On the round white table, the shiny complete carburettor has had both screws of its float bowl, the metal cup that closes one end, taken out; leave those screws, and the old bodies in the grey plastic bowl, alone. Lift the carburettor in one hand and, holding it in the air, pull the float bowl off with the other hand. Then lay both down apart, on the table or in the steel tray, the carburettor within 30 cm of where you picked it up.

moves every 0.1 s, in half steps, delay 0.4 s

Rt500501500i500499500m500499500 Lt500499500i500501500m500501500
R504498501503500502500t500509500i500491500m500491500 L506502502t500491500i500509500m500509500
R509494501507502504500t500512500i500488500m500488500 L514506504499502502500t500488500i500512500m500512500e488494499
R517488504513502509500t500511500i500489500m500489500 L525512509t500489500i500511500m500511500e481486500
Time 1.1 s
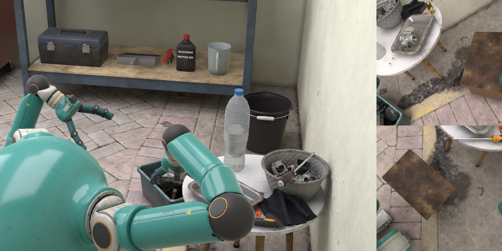C527 R503710581504585552599502489126t500425646i512574647m488574647e527665481 L435714667579557479451540423126t500575645i512426647m488426647e360750673

R526480505521502512500t500508499i500490499m500490499 L534516513499504502500t500495500i500499500m500499500e488486504
R537476505526502515500t500507500i500489500m500489500 L548522515498504503500t500495501i500504501m500504501
R547474505531504515500t500506500i500490500m500490500 L557526519498506503500t500502500i500504500m500504500
R556476506533502515500t500506500i500495500m500495500 L565528521498506503500t500500499i500503499m500503499
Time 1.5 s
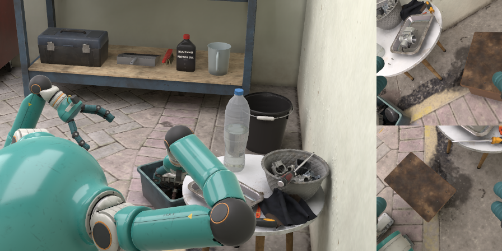C527 R504709582503583555599504488112t500435646i512563647m488564647e528667480 L437715668579558478450539423112t500565646i512436647m488436647e359749673

R565480507534502513500t500507500i500497500m500497500 L568530524498506503500t500498499i500502499m500502499
R574488511534500510500t500499500i500497500m500497500 L570532525497506505500t500490501i500506501m500506501
R584496517536498507500t500508501i500489500m500489500 L570532525497506505500t500498500i500501500m500501500
R588508530536494504500t500503500i500499500m500499500 L571532523498506503500t500494501i500506501m500506501
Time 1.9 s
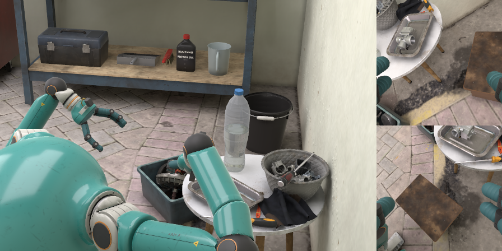C527 R513703583496570571598517488092t500443646i512552647m488552647e531684474 L447720671576559474446537424104t500562646i512440647m488440647e360747675

R589522542531490501500t500510500i500495500m500495500 L571532523496506502500t500503499i500498499m500498499
R578530552524488497500t500499499i500505500m500505500 L565530521496506502500
R563534556519488493500e523486530 L560526518498506503500
R552534559514488490500e530496539 L556524518498506503500
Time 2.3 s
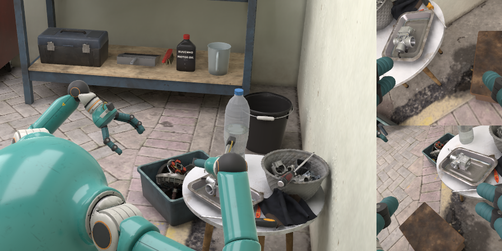C527 R529701587491549587596527495080t500449646i512545647m488545647e530703469 L462727676572562469441533426096t500557646i512443647m488443647e367744681

R543536562509488489500e538528561 L553524518498504503500
R531536566508486488500e538558573 L554524516498504503500
R522536572504482486500e536566586 L556524518498506503500
R517540583502478482500 L562528519498506503500
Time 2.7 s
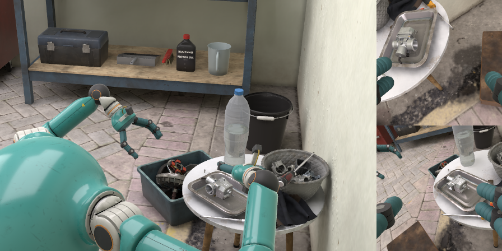C527 R544707598483535592597524509081t500450646i512548647m488548647e533706473 L476733680569563464436529429100t500559645i512442646m488442646e376742686

R512542594502476479500 L568532521496506502500
R503540593499476476500 L569532522496506502500e575504502
R496536586499476473500 L571532520497506505500e579502500
R491532578499476473500 L571532520497506505500
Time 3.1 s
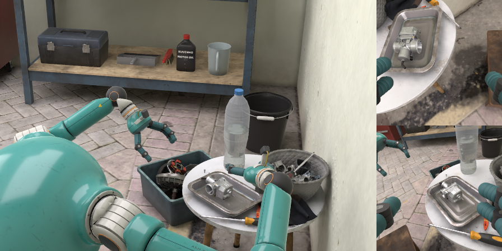C527 R551715612475533591597514522083t500449645i512549647m488549647e541716489 L488738684565564460432526431100t500559645i512442646m488442646e386740689

R489530572498476474500 L571534520498506503500
R489526564498476474500 L570536518498506503500
R487524559496476473500 L568538509498504503500
R485522555496476473500 L564538501499502502500
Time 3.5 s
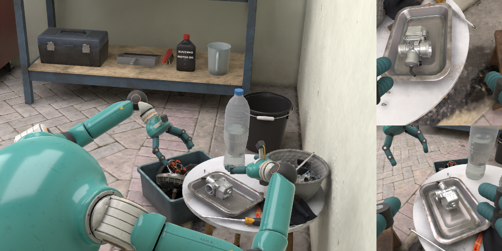C527 R551724631464538585592497540083t500449645i512549647m488549647e547725513 L503745688561565455428522434100t500559645i512442646m488442646e402741690

R484518549495478475500 L554536495500502500500
R486516539497482476500 L544532488
R490512529498486482500 L532526488502500501500
R494508520499490487500 L521520490
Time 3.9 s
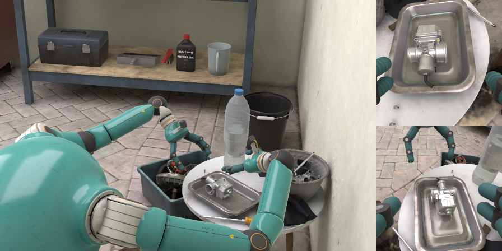C527 R549730645457548577581482556083t500449645i512549647m488549647e547725533 L517753691557566451425518437100t500559645i512442646m488442646e418739688

R497506512498494492500 L514510493
hold
R499500502 L500502500
R500500500500500500500
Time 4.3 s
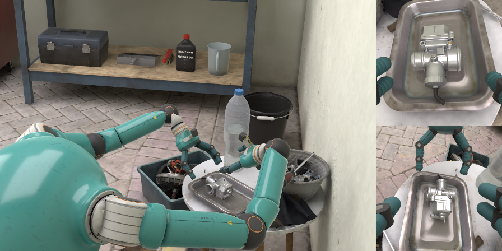C527 R546733653455556569569472567083t500449645i512549647m488549647e546722545 L526759689556566450424518438100t500559645i512442646m488442646e427739685

hold
hold
L506508494t500493500i500506500m500506500
L513518487
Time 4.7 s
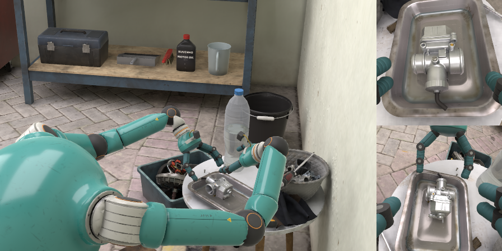C527 R546734654455558568567471568083t500449645i512549647m488549647e545721548 L527761689557566451424518437100t500559645i512442646m488442646e429739684

L523530479t500495500i500506500m500506500
L528536476i500506500m500506500
L529536474500498500500i500506500m500506500
L527534477t500499500i500506500m500506500
L521526483t500497500i500506500m500506500
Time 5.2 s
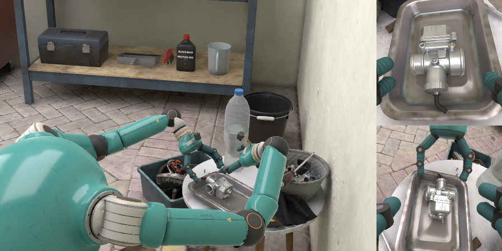C527 R546734654455558568567471568083t500449645i512549647m488549647e545721548 L528762687556566451424518437092t500554645i512446646m488446646e429740684

L516516487t500496500i500506500m500506500
L507508493t500496500i500501500m500505500
L502504497t500496500m500505500
Lt500496500m500500501
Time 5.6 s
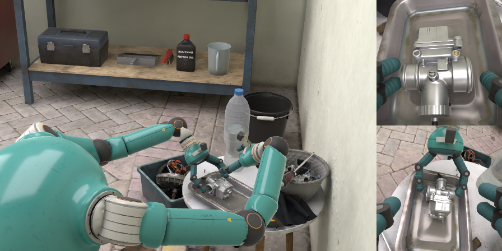C527 R546734654455558568567471568083t500449645i512549647m488549647e545721548 L534770682557566451425518437084t500553645i512452646m488452646e433742680

Lt500496500
Lt500496500
Lt500496500
Lt500495500m500500499
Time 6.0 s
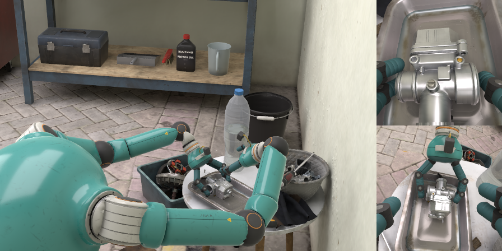C527 R546734654455558568567471568083t500449645i512549647m488549647e545721548 L536772681557566451425518437075t500548645i512455646m488457646e435743679

Lt500495500
Lt500495500
Lt500492499i500508500m500508500
Lt500483497i500515499m500516499
Lt500475494i500521498m500523498
Lt500478495i500514498m500520498
Lt500477495i500516498m500521498
Lt500480496i500518497m500524496
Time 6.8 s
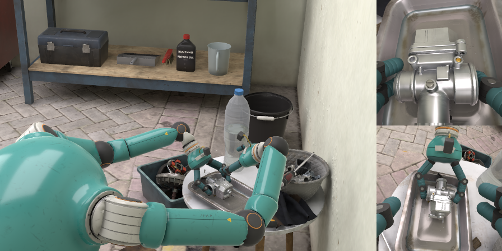C527 R546734654455558568567471568083t500449645i512549647m488549647e545721548 L536772680557566451425518437069t500541645i512455646m488455646e435743679

Lt500480495i500519496m500525495
Lt500479495i500520496m500527495
hold
L500502500
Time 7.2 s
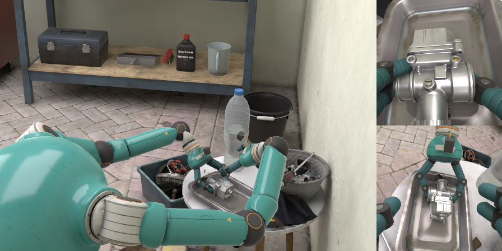C527 R546734654455558568567471568083t500449645i512549647m488549647e545721548 L536772680557566451425518437052t500531643i512465646m488459646e435743679

L500490500
L500472500
L497444498500500493500e494496506
L490424493500500486500
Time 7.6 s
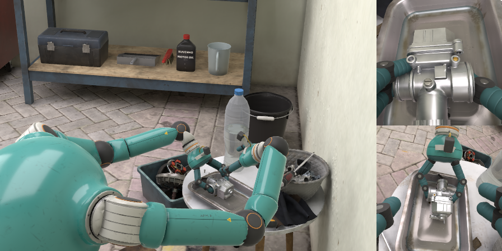C527 R546734654455558568567471568083t500449645i512549647m488549647e545721548 L536772680557566451425518437052t500531644i512465646m488459647e435743679

L480422487501498477500
L473426482503498471500
L470438480503498471500
L473448482500498474500
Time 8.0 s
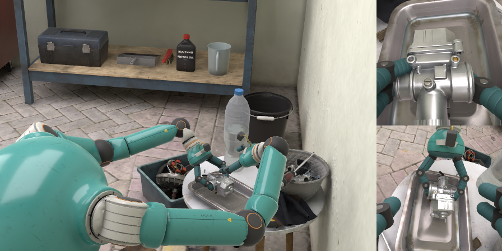C527 R546734654455558568567471568083t500449645i512549647m488549647e545721548 L536766680558565451425519437051t500530644i512465647m488459647e434742680

L483464486500498481500
L489476491502500487500
L495486497500500493500
hold
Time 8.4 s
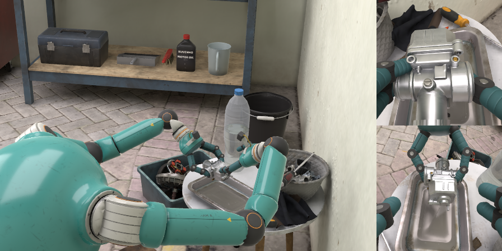C527 R546734654455558568567471568083t500449645i512549647m488549647e545720547 L531751676570554453431534436051t500530644i512465647m488459647e424746682

hold
hold
R494508508t500507500i500496500m500496500
R490518519497500501500
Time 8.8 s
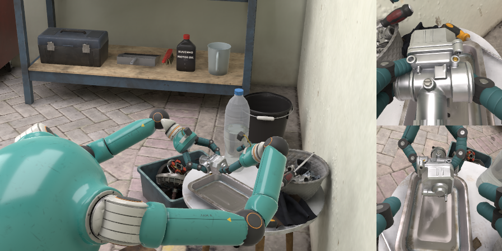C527 R546734654455558568567471568083t500449645i512549647m488549647e545720547 L529745674575547454435541436051t500530644i512465647m488459647e419749681

R482528531496498502500i500496500m500496500
R477534538496498502500t500502500i500495500m500495500
R475536538
R475532534t500501500i500495500m500495500
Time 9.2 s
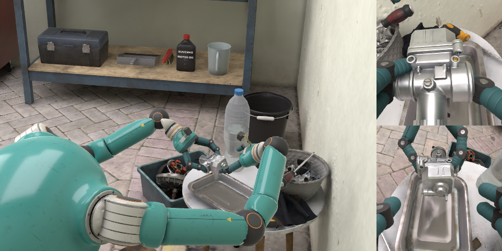C527 R545734654455558568567471568082t500450645i512549647m488549647e545721548 L529745674575547454435541436051t500530644i512465647m488459647e419749681

R481524526t500504500i500495500m500495500e492504519
R488516518t500505500i500495500m500495500
R494508508t500505500i500495500m500495500
Rt500505500i500495500m500495500
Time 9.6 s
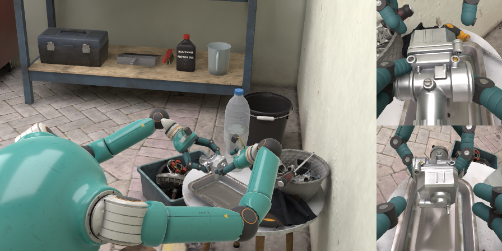C527 R541741662454559566566474570071t500456645i512543647m488543647e542723555 L529745674575547454435541436051t500530644i512465647m488459647e419749681

R500500500t500505500i500495500m500495500
Rt500505500i500495500m500495500
R500498500499500502500t500505500i500495500m500495500
Rt500501500i500494500m500494500
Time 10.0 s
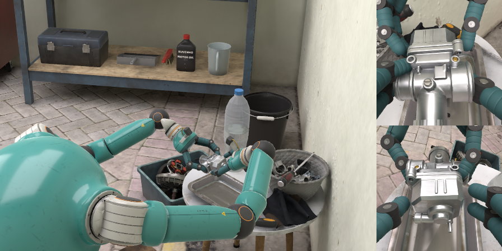C527 R538745666454559566566474570061t500460645i512538647m488538647e540724558 L529745674575547454435541436051t500530644i512465647m488459647e419749681

R500498500500500500500t500499500i500494500m500494500
Rt500505499i500497499m500497499
Rt500516497i500491498m500491498
Rt500526493i500484496m500485496
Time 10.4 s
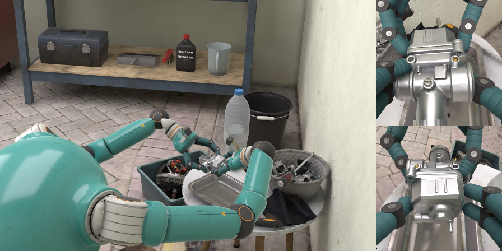C527 R538745666453559566567474570051t500465646i512533647m488533647e540724558 L529745674575547454435541436051t500530644i512465647m488459647e419749681

Rt500527492i500481495m500481495 Lt500480495
R500500500t500527491i500479494m500480494
hold
hold
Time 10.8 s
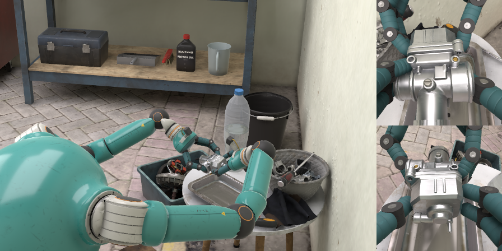C527 R538745666453559566567474570048t500466645i512531647m488530647e540723558 L529745674575547454435541436051t500531644i512465647m488459647e419749681

R506498494
R514496486
R524494475
R526492472
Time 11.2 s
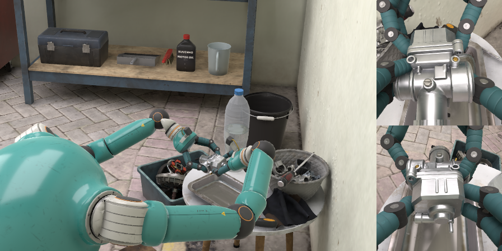C527 R538745666454559566567474570046t500467645i512530647m488530647e540724558 L529745674575547454435541436051t500531644i512465647m488459647e419749681

R526492472
R523492477
R513496487
hold
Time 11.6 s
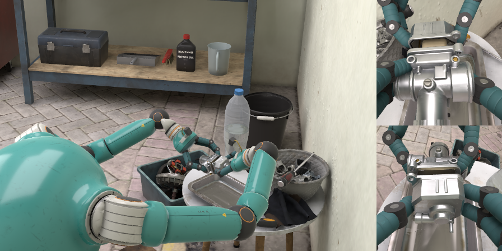C527 R541745663454559566567474570046t500468645i512530647m488530647e541723556 L529745674575547454435541436051t500531644i512465647m488459647e419749681

R500500500
hold
R500500500501498498500 L500500500
R500500500506494492500 L501506503501496503500
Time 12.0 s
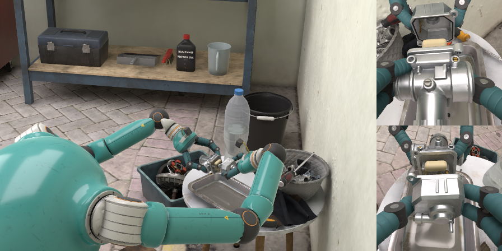C527 R545743658454559566567474570046t500468645i512530647m488530647e543723553 L529745674575547454435541436051t500531644i512465647m488459647e419749681

R500498500511486483500 L503514507498492506500
R500498500519476474500 L506524509497486512500
R500500500526468464500 L508532513496482517500
R500500500533460454500 L511536517497478519500t500481496i500519495m500526494e509502497
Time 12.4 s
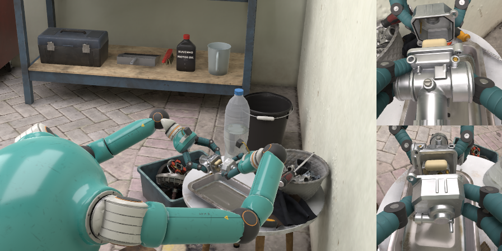C527 R545744658453559566566474570046t500468645i512530647m488530647e543723553 L529745674575547454435541436051t500531644i512465647m488459647e419749681

R498498499538452446500 L511538517496476521500
R498500499543448442500e500500500 L512540515496476521500
R500500500544446441500 L512540515497478519500
R501500498544446438500 L509548511496484517500
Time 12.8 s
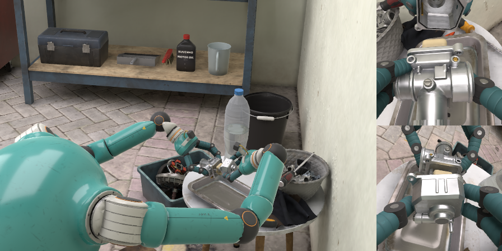C527 R545744658454559566548454575046t500468645i512530647m488530647e543724553 L530751676575552460438535429051t500531644i512465647m488459647e419749681

R500500500543446439500 L506554509497488512500
R500498500543448442500 L502546504
R500498500541452446500 L499534502
R500500500534458453500 L500526500
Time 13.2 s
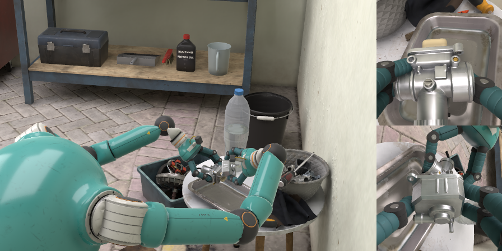C527 R545743658453559566494423564046t500468645i512530647m488530647e542724554 L532760680573562471447524419051t500531644i512465646m488459647e421749680

R499502502527466460500 L498520499502498501500
R502514501513476466500
R506530502501484469500e502490501
R509540501494488470500
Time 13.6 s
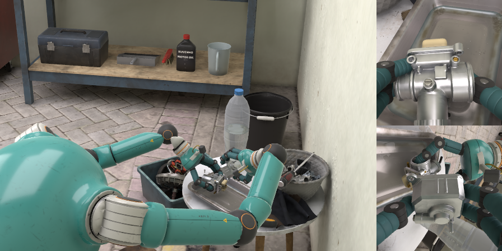C527 R545743658454559566442423527046t500468645i512530647m488530647e542725554 L533770681571566474450520415051t500531644i512465646m488459647e422751679

R511542502493490467500
R509544504493490467500
R508544503493490467500
R509544501493490467500
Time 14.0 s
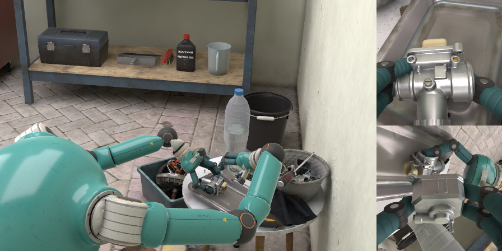C527 R546747659457564564420440506046t500468645i512530647m488530647e541725555 L533771681571566475451520415051t500531644i512465646m488459647e421752678

R509544501493490467500
R511544502493490467500
R508544503493490467500
R506544502493490471500
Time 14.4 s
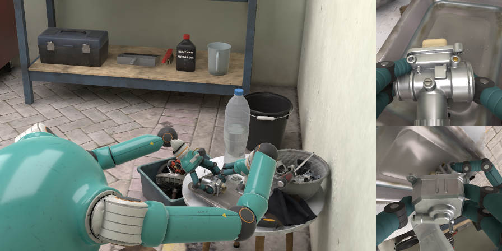C527 R548756659469576557408462501046t500468645i512530647m488530647e541724557 L533771681571566475451520415051t500531644i512465646m488459647e421752678

R504546501494492477500
R503540499497496483500
R500532500498498492500
R499524502
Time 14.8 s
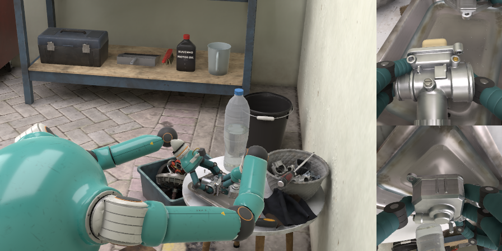C527 R550766659485585551401485495046t500468645i512530647m488530647e540724558 L533771681571566475451520415051t500531644i512465646m488459647e421752678

R500520500
hold
R501506498
R501506498500500500500
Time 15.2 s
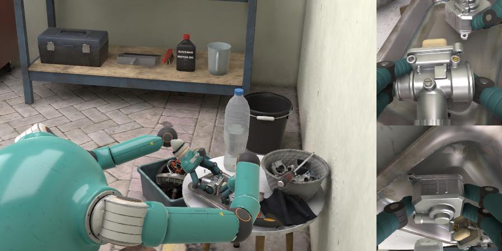C527 R551775659494588548400498491046t500468645i512530647m488530647e539727558 L533771681571566475451520415051t500531644i512465646m488459647e421752678

hold
Rt500520495i500484496m500484496 L500508500t500486498i500515497m500520496
Rt500507499i500494499m500495499 Lt500495499i500505499m500507499
Rt500499500i500501500m500501500 Lt500501500i500499500m500499500
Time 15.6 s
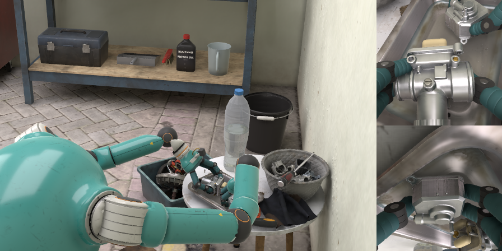C527 R551776659494588548400498491046t500468645i512531647m488530647e539728559 L533771681571566475451520415051t500531644i512465646m488459647e421752678

Rt500498500i500502500m500502500 Lt500502500i500498500m500498500
Rt500497500i500503500m500503500 Lt500504501i500497500m500496500
Rt500496500i500504500m500504500 Lt500506501i500496500m500495500
Rt500492500i500509500m500508500 Lt500520502i500487500m500487500
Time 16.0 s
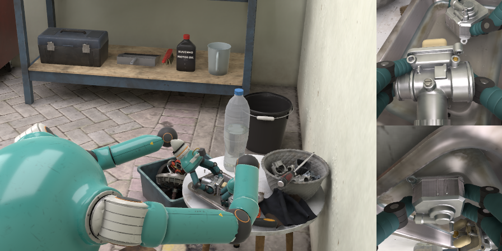C527 R551776659494587548400498491046t500468645i512531647m488531647e539728559 L533771681571566475451520415052t500531644i512465647m488459647e421752678

Rt500495500i500510500 Lt500529501i500481499m500485499
Ri500511500m500504500 Lt500528500i500481499m500491500
Ri500509500 Lt500510500i500486499m500499500
Ri500507501 Lt500500501i500498500m500504500
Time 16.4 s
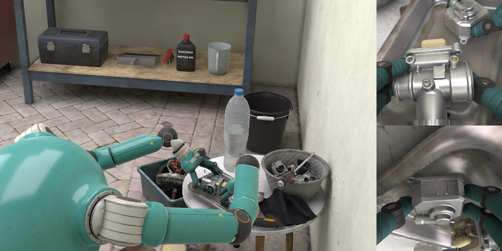C527 R551776659494587548400498491052t500464645i512533646m488534647e539728558 L533771681571566475451520415056t500531643i512462647m488455647e421752678

Lt500496501i500504501
R501502498i500503501 Lt500497500i500506501
R502494497
R501480496i500501500 L497500501t500499499
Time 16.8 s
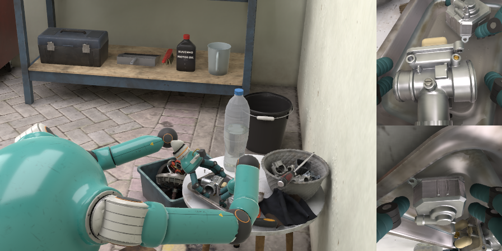C527 R551777659494587548400498491064t500459645i512541646m488540647e539728558 L533772681571566475451520415099t500559645i512442646m488443647e421752678

R500458493i500497500 L491492503
R502444487i500496500 L478480507
R502438475i500496500e522468474 L463464512t500501500
R503434463 L452450514e463492516
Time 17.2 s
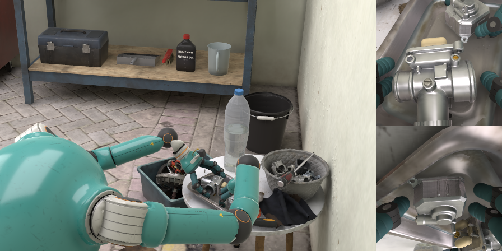C527 R551776659494588548400498491066t500459645i512545647m488540647e539728558 L533772681571566475451520415090t500554646i512446647m488446647e421752678

R502434451 L445438511
R501440443 L441432506
R501448448 L445436504
R500458457 L455444503
